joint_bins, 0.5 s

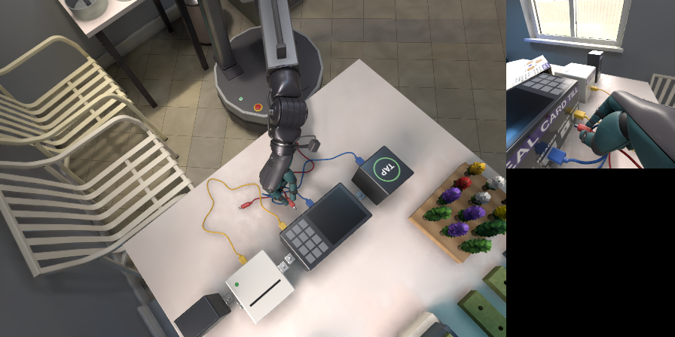R joints 24 92 233 -20 -47 75, 841 -378 81, 54 10 -83, 17 -98 -1, 0, tips 18 39 123, 16 60 122, 7 32 70, -8 29 64, -17 31 56. Torso joints 570. Base. Camera 1014 -484 906, -34 8 -94, 49 87 -10

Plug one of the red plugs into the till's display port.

128 119 136 124 136 134 0 126 118 134 126 139 133 128 128 128 128 128 128 128 128 128 128 128 128 128
